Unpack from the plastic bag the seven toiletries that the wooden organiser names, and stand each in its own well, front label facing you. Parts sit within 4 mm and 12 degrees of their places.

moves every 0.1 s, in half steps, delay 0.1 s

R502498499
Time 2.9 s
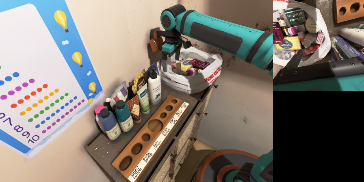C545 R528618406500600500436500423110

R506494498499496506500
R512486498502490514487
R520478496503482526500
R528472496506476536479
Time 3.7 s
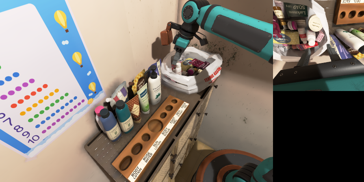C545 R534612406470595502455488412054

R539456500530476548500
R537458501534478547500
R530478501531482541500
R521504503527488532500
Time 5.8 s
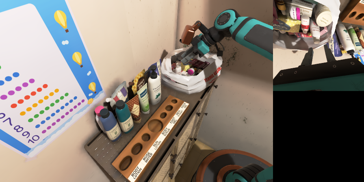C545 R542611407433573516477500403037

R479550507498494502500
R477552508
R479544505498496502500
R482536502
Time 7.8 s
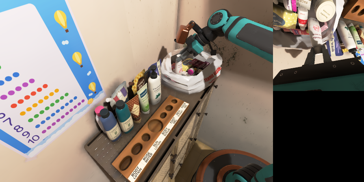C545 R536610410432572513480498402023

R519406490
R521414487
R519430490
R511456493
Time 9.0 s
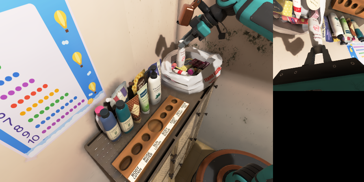C545 R534587400432572515480501402023

R421468371506500501500
R418480366504498501500
R415492364502496502500
R415502362499494504500
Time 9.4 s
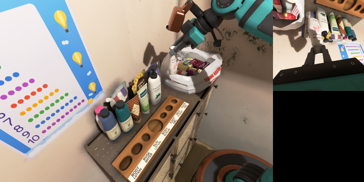C545 R520583379432571517480505402023

R416512361499492504500
R417520361496488502500
R417524362496486502500
R415528363496486502500
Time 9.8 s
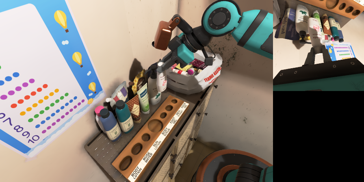C545 R506585355431571514484504401023

R416532362496486502500
R416534362496488502500
R419538365494492502500
R421546370494494502500
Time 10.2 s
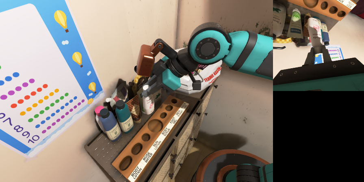C545 R491591333429570508491502400023

R427554379494494500500
R441566402496494500500
R460574430
R480574460498498500500
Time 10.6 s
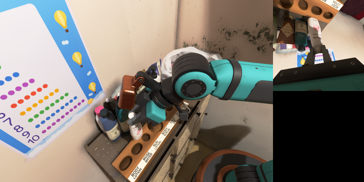C545 R479601313429570504494500400023

R492568482
R498554494
R500544498
R502538500
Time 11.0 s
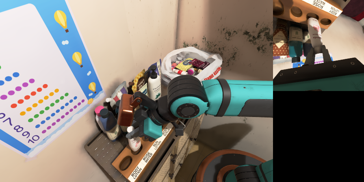C545 R477612310429570503494499400023

R502538500
R502540500
R502538500
R502526498
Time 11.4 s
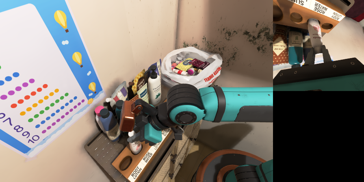C545 R477619310429571503494499400023

hold
hold
R504498500
hold
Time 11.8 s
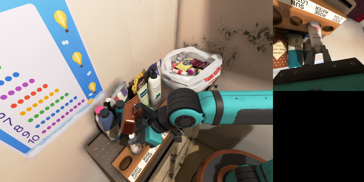C545 R477622310429571503494499400023

hold
hold
hold
R504498500
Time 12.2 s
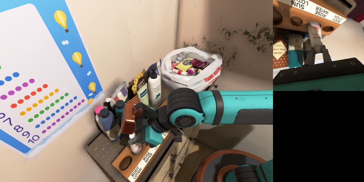C545 R477622310429571503494499400023

hold
hold
hold
R502496500500500500515
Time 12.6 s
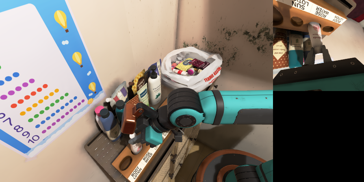C545 R477622310429571503494499400023

hold
hold
hold
R504494498
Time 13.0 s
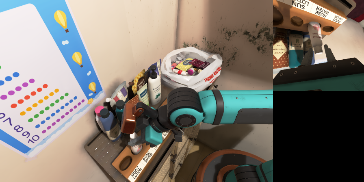C545 R477622310429571503494499400038

R510474498
R518452500
R534440519502500498500
R549442543506500496500
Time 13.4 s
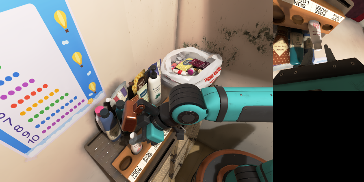C545 R479617310429571503494499400038

R566464579512496488500
R578484610516492480509
R587496628519488474500
R591498636517486475514
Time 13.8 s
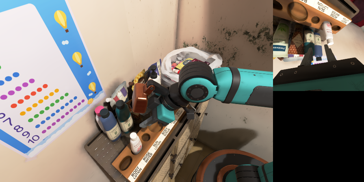C545 R490612324435575506498506400047

R592496637513488475500
R593494638512492477506
R593494638508494479500
R593492638506496483506
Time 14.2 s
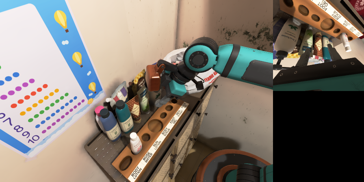C545 R505611348445583508506514401060

R591492639504496484500
R590494637502494484507
R592496636498488484500
R590502635494482485505
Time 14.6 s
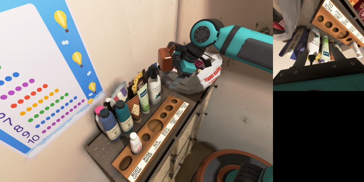C545 R520610371452588507511514402073

R590510634492472486500
R589522631488464489500
R585542622484466492500
R575560608483474495500
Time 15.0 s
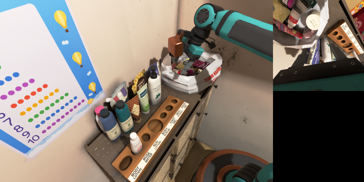C545 R535612394458591495529508404078

R552584573486484497500
R530598536
R509586491
R498562457
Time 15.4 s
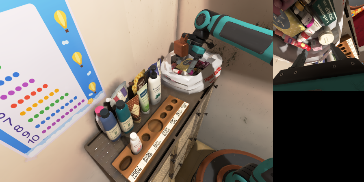C545 R544626406460590484537500407078

R493532439
R492516441
R494506460
hold
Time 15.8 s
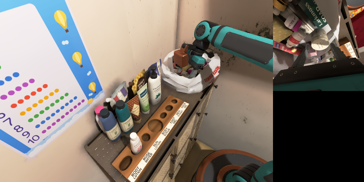C545 R542633397461591484537500407078

hold
hold
hold
hold
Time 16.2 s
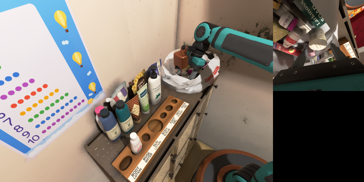C545 R542633396461591484537500407078

hold
hold
R500496496
hold
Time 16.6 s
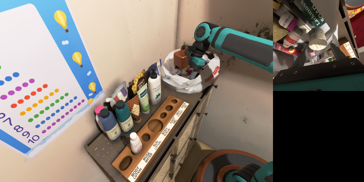C545 R542633396461591484537500407078

hold
R501498498
hold
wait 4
R503512499
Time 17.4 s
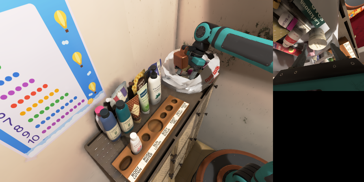C545 R542633396461591484537500407078

R503526499
R503536499
R501534498
R502532496
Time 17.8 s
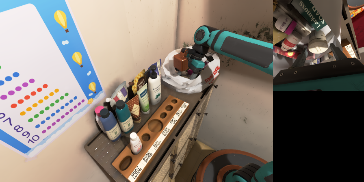C545 R542637396461591484537500407078

R502528496
R501518498
R501508498
hold
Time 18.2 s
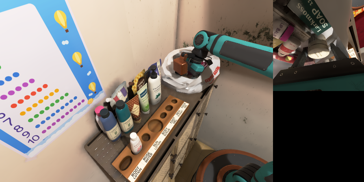C545 R542642396461591484537500407078

hold
R501498498500500500460
R501498498500500500460
R501498498500500500460
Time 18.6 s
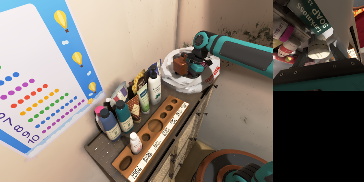C545 R542642396461591484537500407065

R501498498500500500490
R504486502500500500490
R505466504502500501490
R507440508
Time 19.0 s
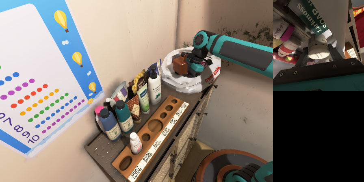C545 R542641396461591484537500407063

R508418512
R507402514500500500500
R506394511
R504398506
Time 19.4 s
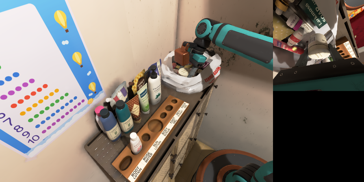C545 R543628398461591484537500407063

R504412502
R503438499
R501464498
R501484498
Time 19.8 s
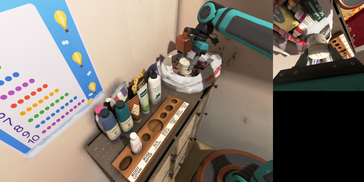C545 R544614399461591484537500407063

hold
hold
R493480481
R483468461
R462468430502494501500
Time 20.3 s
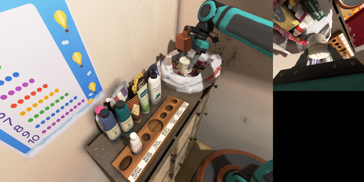C545 R543613399461591484537500407063

R440484405504490502500
R423500385503484503500
R416510375501482503500
R413516372499478502500
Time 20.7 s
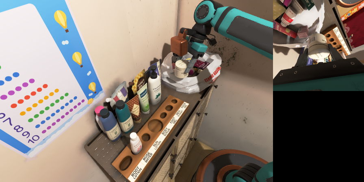C545 R534610385461591484542502409063

R414518370499476502500
R412520371499476502500
R412520370498476503500
R412520371498478503500
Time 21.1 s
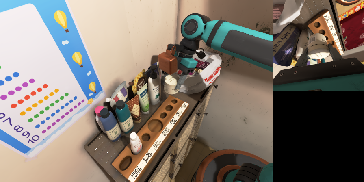C545 R519613363464591479553502416063

R415520374496478502500
R427530390497482500500
R442542411496486499500
R463556440
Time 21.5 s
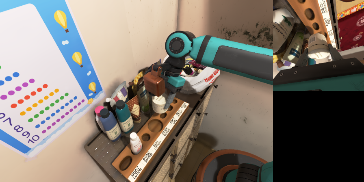C545 R505618342466590474564501423063

R481564465
R493560485
R499548496
R501538499
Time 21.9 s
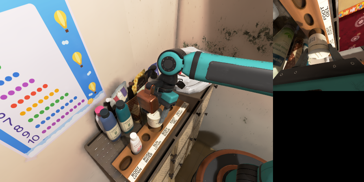C545 R499628334468590471566500425063

R503534500
R503536500
R503534500
R503524500
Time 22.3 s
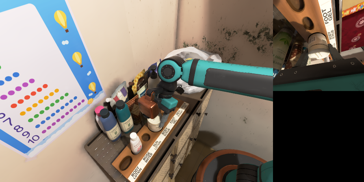C545 R499635334468590471566500425063

hold
hold
hold
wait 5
R501498501500500500515
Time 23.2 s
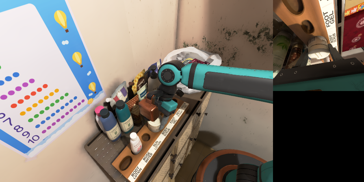C545 R499639334468590471566500425063

hold
hold
R501498499
R504486499
R507464501
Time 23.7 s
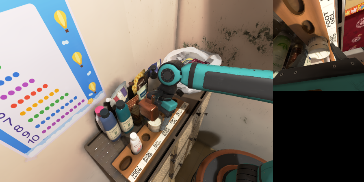C545 R499639334468590471566500425078

R516442510
R529430516503504500500
R554436533503516497500
R586452552505532491500
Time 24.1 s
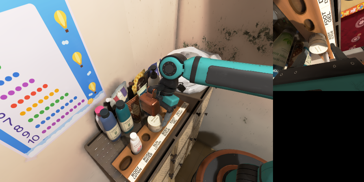C545 R501631336468590472566500425078

R608470574505548486491
R614480594507560482500
R610484608507566480482
R606484617507566479500
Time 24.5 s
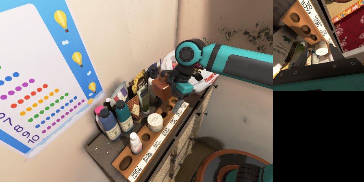C545 R517624347468593482546499411069

R601482623504564480493
R596482625504564480500
R593482629504562482492
R591482632504562480500
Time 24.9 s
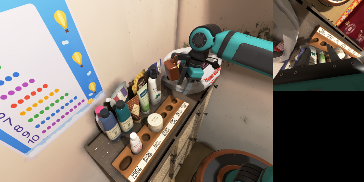C545 R534621367474596495509497400053

R589480632504562480490
R584482634505564480500
R576482637505564479500
R565482642504562478500
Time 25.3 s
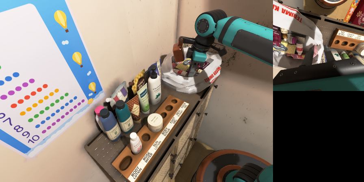C545 R549618390484599504472500404035

R553494638502554478500
R542516626502542481500
R532536597502528487500
R524546559
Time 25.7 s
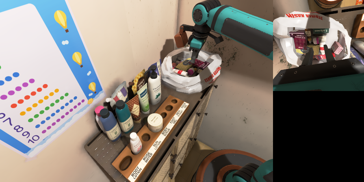C545 R559617413498600508443505418035

R515540526
hold
R503510500
hold
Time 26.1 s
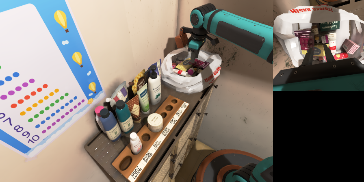C545 R562624421501600508438507422035

hold
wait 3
R499498498
hold
hold
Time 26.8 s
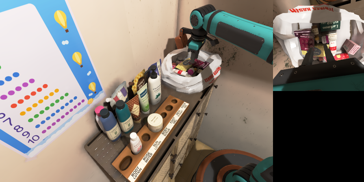C545 R562625421501600509438508422035

hold
R516516488497500502500
R531534478492500506500
R551546468491502507500
R562544462492502506500
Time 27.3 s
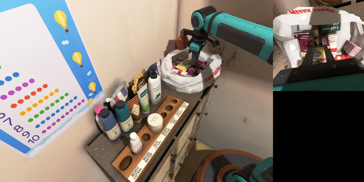C545 R564627420500600507438506422035

R565534457495500504500
R562526459
R543532471
R523542484
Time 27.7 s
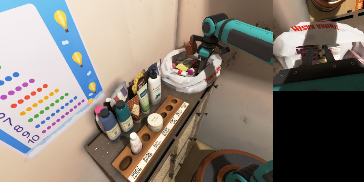C545 R574634413497600503438501422035

R506548495
R500544497
R500528497
hold
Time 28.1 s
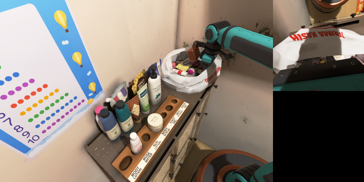C545 R577642412497600503438501422035

hold
hold
R500498500500500500465
hold
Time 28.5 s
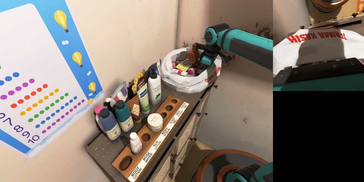C545 R577644412497600503438501422035

hold
hold
R508496491497500500500
R520494477492500499500
